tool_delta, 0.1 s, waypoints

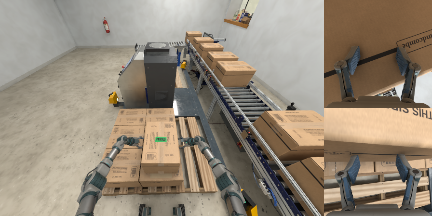R 158 940 486, -63 72 28, 0 -36 93, 68. L -175 938 488, 63 72 28, 1 -36 93, 68. Base. Head 0 44. Camera 1526, 0 70 71, 100 0 0

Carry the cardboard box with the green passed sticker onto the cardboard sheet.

R514499517499504501497 L486499515499495500497 B500500500 E504500
